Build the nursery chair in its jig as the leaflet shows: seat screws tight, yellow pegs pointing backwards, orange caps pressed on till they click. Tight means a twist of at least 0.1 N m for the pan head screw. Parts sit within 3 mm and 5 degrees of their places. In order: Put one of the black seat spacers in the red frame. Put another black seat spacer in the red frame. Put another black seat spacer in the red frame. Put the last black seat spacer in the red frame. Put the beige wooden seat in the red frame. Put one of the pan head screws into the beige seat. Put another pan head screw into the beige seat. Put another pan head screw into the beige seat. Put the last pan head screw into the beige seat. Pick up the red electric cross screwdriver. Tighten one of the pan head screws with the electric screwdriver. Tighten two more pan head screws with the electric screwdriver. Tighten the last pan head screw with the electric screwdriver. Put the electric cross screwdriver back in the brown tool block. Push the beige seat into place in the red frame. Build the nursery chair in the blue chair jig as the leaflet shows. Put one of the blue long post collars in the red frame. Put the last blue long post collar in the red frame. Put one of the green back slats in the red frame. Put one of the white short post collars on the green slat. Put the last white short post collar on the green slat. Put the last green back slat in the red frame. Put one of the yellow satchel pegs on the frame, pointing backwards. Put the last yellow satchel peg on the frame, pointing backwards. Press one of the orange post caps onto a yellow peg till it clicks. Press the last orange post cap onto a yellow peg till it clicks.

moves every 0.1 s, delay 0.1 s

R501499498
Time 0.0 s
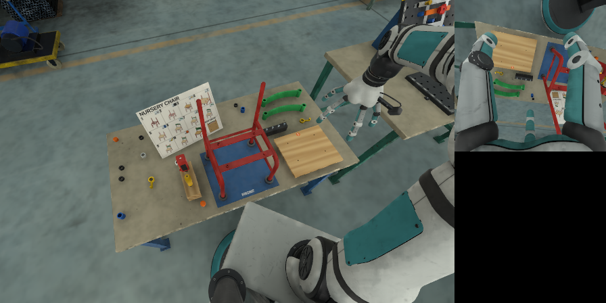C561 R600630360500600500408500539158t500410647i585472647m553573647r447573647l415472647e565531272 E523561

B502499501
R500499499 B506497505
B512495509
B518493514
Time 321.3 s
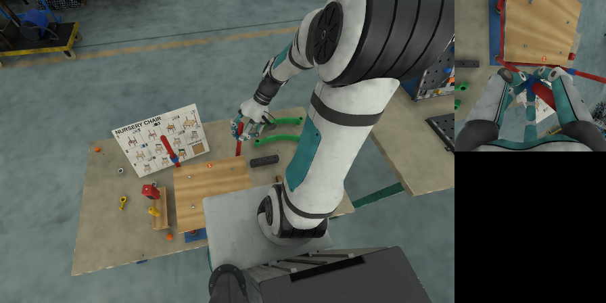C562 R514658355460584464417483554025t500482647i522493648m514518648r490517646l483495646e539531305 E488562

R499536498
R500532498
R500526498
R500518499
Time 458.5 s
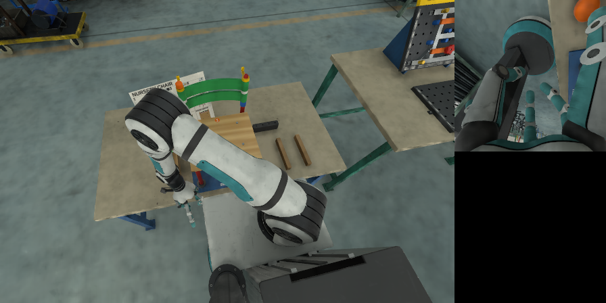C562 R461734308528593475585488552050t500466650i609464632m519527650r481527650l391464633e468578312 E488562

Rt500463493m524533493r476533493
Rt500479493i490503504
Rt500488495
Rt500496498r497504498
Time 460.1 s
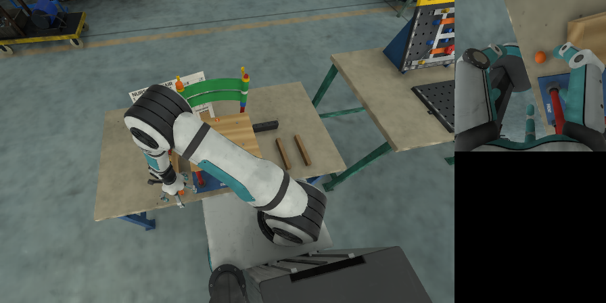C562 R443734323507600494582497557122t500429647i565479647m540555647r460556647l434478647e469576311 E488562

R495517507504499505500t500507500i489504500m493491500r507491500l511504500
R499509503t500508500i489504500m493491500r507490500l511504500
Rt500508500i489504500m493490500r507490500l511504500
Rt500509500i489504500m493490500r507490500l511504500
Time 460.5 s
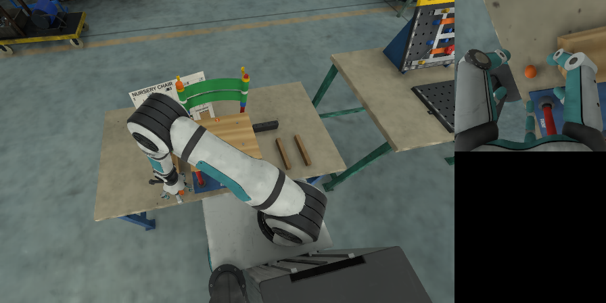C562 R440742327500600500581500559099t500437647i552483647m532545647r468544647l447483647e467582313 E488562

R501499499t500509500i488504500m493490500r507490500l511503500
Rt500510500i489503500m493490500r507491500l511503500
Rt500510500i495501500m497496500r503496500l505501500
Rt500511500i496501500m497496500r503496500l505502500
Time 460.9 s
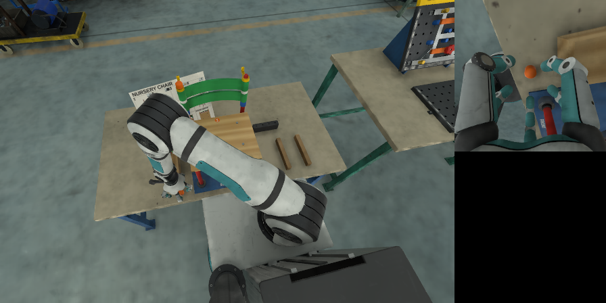C562 R440742327500600500581500558073t500449647i539488647m524533647r476533647l460487647e467582313 E488562

Rt500511500l504501500
Rt500502499i496501499m497496499r503496499l504501499
Rt500505498i489504497m493491497r507491497l511504497
Rt500502500i499500500m499500500r499500500l501500500
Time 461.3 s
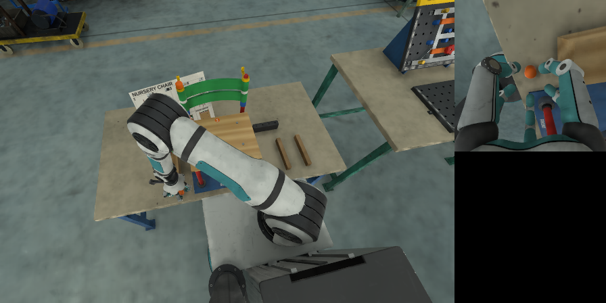C562 R440742327500600500581500559059t500460647i535489647m521529647r479529647l465489646e467582313 E488562

Rt500503500i498501500m499498500r501498500l502501500
R501503500t500498501i502499501m501502501r499502501l498499501
R501510500t500501501i500500501m500500501r500500501l501500501
R501517500t500504501i497501501m498497501r502498501l503501501
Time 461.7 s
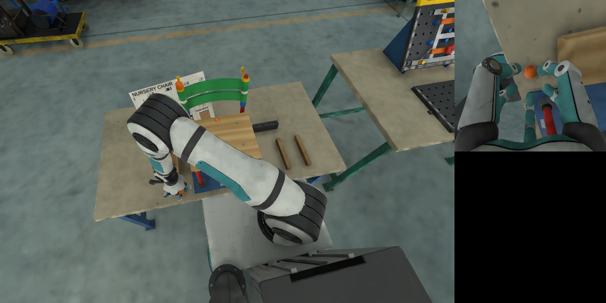C562 R440743327500600500581500558052t500462646i531490646m519526646r481526646l469490646e467583313 E488562

R501521500t500506500
R501519500t500506500i495502500m497496500r503496500l505502500
R501513500t500506500i495502500m498496500r503496500l505502500
R501507500t500505500
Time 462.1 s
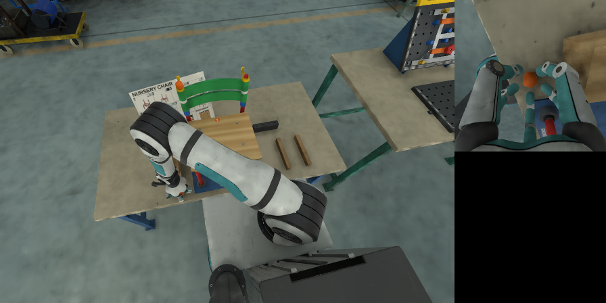C562 R440752327501600500581500558045t500467647i528491647m517524647r482524647l471491647e465591315 E488562

R501502499t500505500
Rt500504499i494502498m496495498r504495498l506502498
Rt500501500i498501500m498499500r501498500l502500500
Rt500503500i496501500m497497500r503496500l504501500
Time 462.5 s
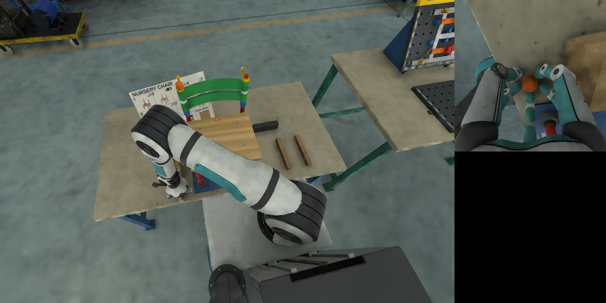C562 R440754327500600500581500558036t500473647i524492647m515520647r485521647l476492646e464593315 E488562

Rt500504501i496501501m498497501r502497501l503501501
Rt500505500i495501500m497496500r503496500l504502500
Rt500505500i495502500m497495500r503495500l505502500
Rt500506500i499501500m497495500r504495500l503501500
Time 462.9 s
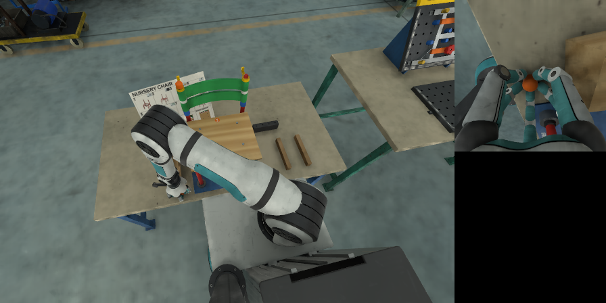C562 R440754327500600500581500558027t500477647i520494647m512517647r488517647l480493647e464593315 E488562

Rt500503500m500499499r501499499l501500499
Rt500505497i490503495m494492495r506492495l509503495
Rt500511493i482506489m489486489r510486489l517506490
Rt500515491i477507486m486481486r514481486l522507487
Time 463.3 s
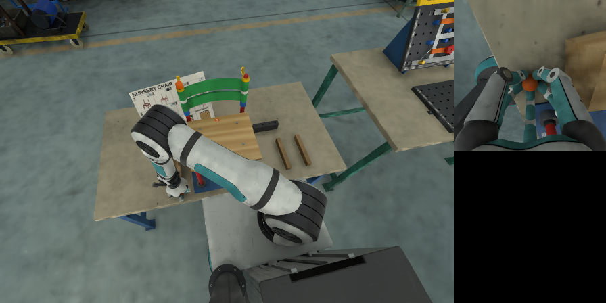C562 R440753327500600500581500558024t500480647i519494647m512516647r489516647l481494647e464592315 E488562

Rm487482487
Ri479507487
hold
hold
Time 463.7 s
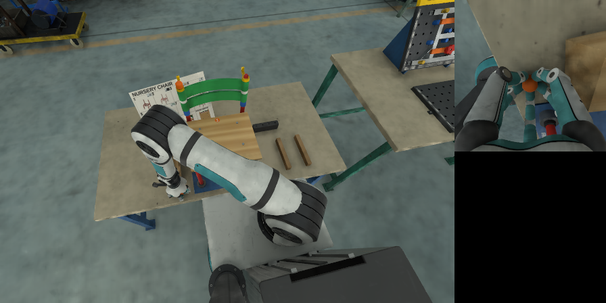C562 R440754327500600500581500558021t500481646i517494646m511514646r489515646l482494646e464593315 E488562

R501491500
R501480501
R501467503
R501457505
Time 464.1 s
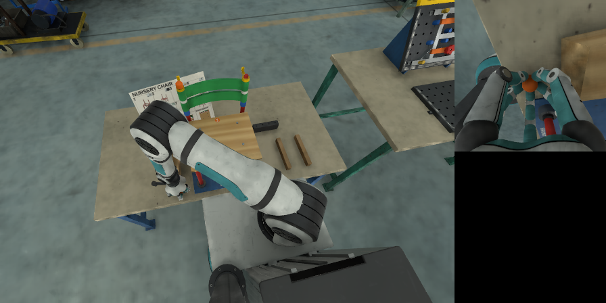C562 R440748328500600500581500559021t500481646i517494646m511514646r489515646l482494646e465589315 E488562

R500450507
R500447508500500500500
R500446508
R501446508
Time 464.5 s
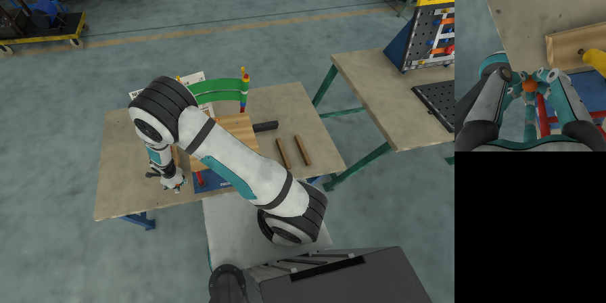C562 R439727331500600500581500559021t500481646i517494646m511514646r489515646l482494646e473572313 E488562

R503447510
R505447512
R508448513
R511450515
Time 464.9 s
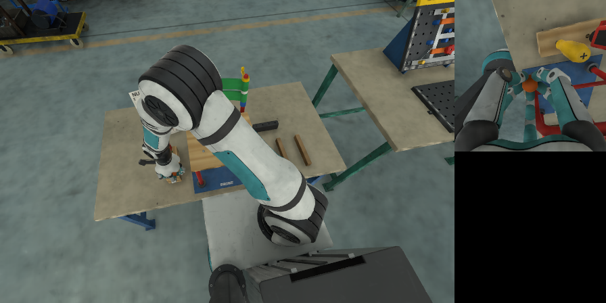C562 R441704336500600500581500559021t500481646i517494646m511514646r489515646l482494646e484555309 E488562

R515452518
R519454521
R523457523
R525459524
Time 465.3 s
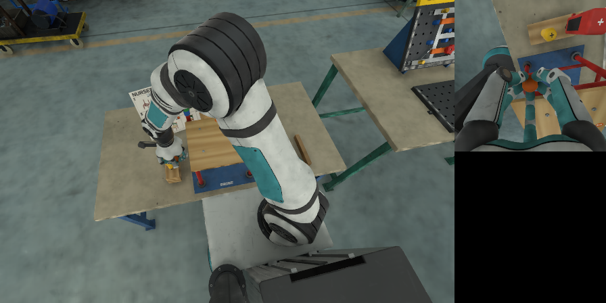C562 R447683344500600500581500559021t500481646i517494646m511514646r489515646l482494646e498543306 E488562

R526460525
R527460526
R527461526
R527461526
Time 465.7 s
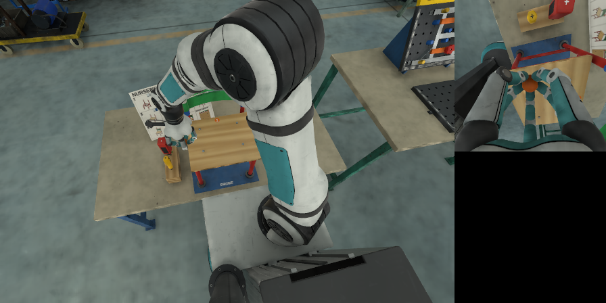C562 R458666355499600500581501559021t500481646i517494646m511514646r489515646l482494646e512535303 E488562

R528462527
R528462527
R530464528
R531467529i480508488m487484488
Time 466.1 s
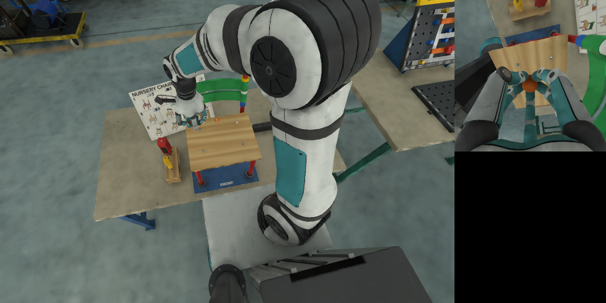C562 R470650367499600500581501559021t500481646i517494646m511514646r489515646l482494646e521532300 E488562

R533471530
R535474532
R537478533
R538481534
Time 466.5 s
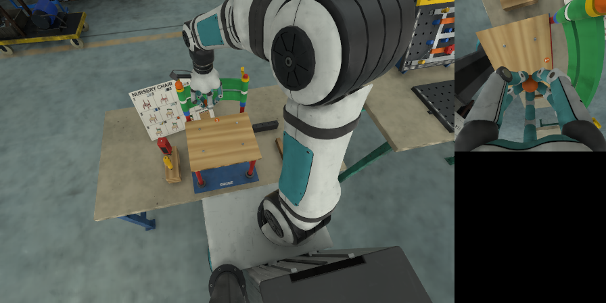C562 R484638381499600500581501559021t500481646i518494646m510515646r489514646l482494646e527530300 E488562

R538485534
R539487534
R540489535
R540490535
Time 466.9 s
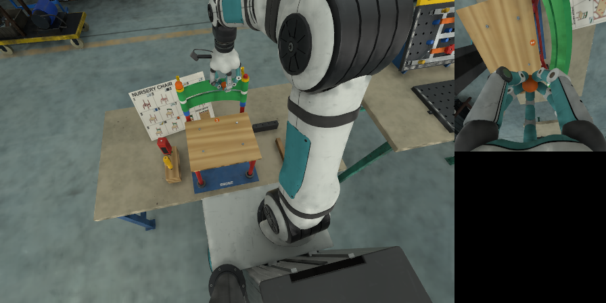C562 R500631396500600500581501559021t500481646i518495646m510515646r489514646l482494646e530532305 E488562

R538491533
R535492530t500514492i479507487m488483488r513483487l520507488
R527495523
R519498515
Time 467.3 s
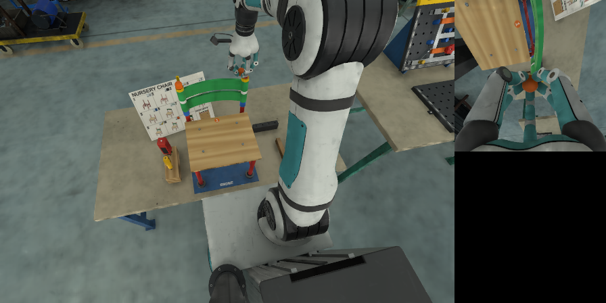C562 R516628411500600500581501559021t500481646i518494646m510515646r489514646l482494646e533535314 E488562

R510499506
hold
R500499499
hold
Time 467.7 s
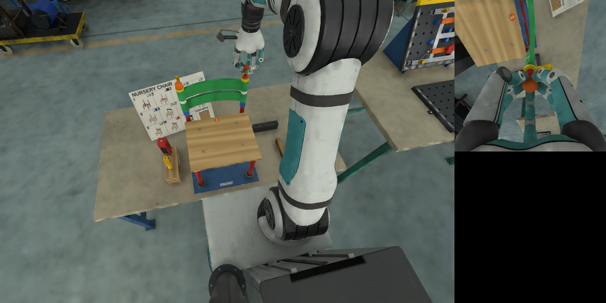C562 R519628413500600500581500559021t500481646i518494646m510515646r489514646l482494646e534536317 E488562

R501500499
R501504499
R501509499
R500510499
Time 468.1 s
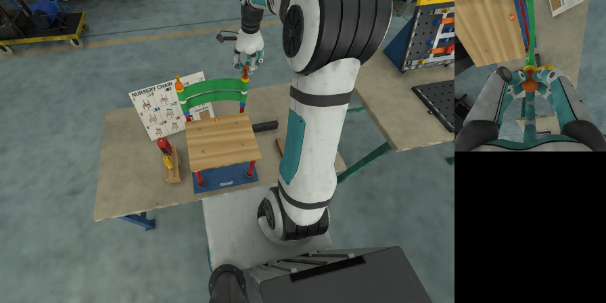C562 R519630414500600500581500559021t500481646i518494646m510515646r489514646l482494646e534537317 E488562

R501507499
R501505499
R501505499
R501506499
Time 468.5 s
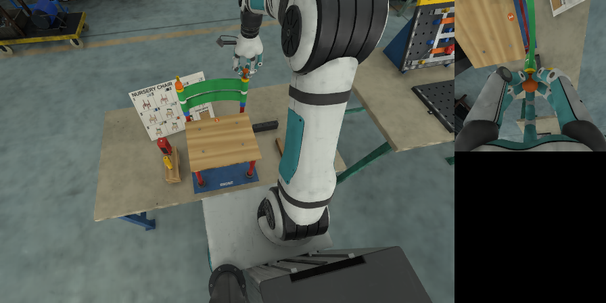C562 R519633414500600500581500559021t500481646i518494646m510515646r489514646l482494646e534537318 E488562

R501506499
R501506499
R500507499
R500505499
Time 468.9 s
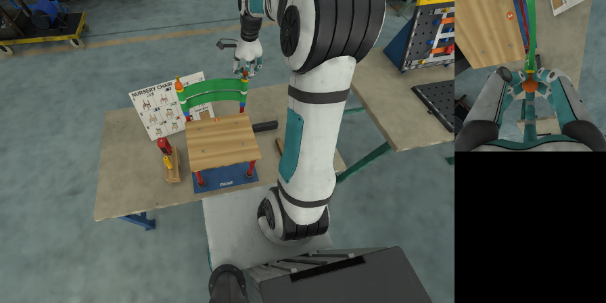C562 R519636414500600500581500559021t500481646i517494646m510515646r489515646l482494646e533538319 E488562

R500504499
R500506499
R500508499
Ri480506488m489482488r514484487
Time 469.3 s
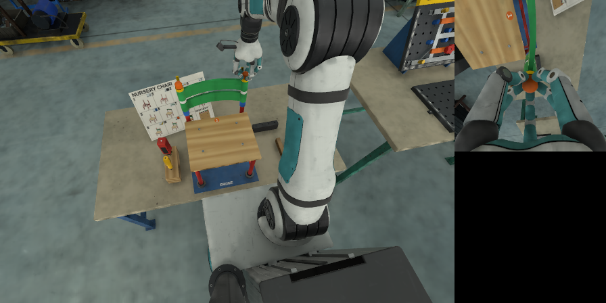C562 R519636414500600500581500559021t500481646i517495646m510515646r489515646l482495646e533538320 E488562

hold
Rt500513493i479506488m488482488r513482488
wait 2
R500504499t500507497i489504495m494491495r507491495l511503495
R500502499t500500499i499500500m500499500r501500500l501500500
Rt500499500i501500500m501500500r500501500l499500500
R500501499m501500500
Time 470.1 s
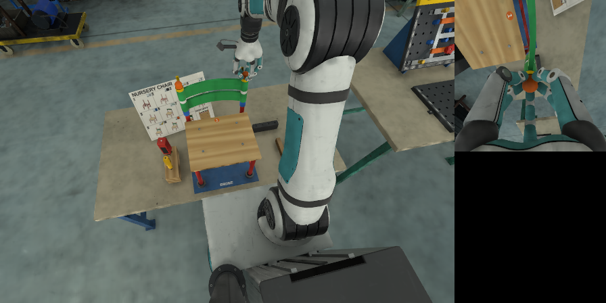C562 R519636414500600500581500559023t500480646i518494647m511516647r488516647l481494647e533538319 E488562

R500494499t500499500i501500499m500500499r500500499l500500499
R500485498t500501499i499500499m499499499r501499499l501500499
R499478495t500497500i502499500m501502499r499501499l498499499
R497475488t500499500m501501499r500500499l500500499
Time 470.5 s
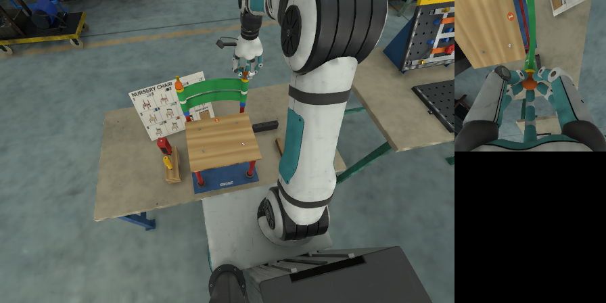C562 R519633413500600500581500559025t500480646i519494646m511517646r488517647l480494646e534537318 E488562

R493475476t500494500i506498500m504505500r497504499l495498500
R489476464t500497500i503499500m502503500r498502500l498499500
R488481455t500494501i505498501m504505501r497505501l495498501
R488487449t500497501i503499501m502502501r498503501l497499501
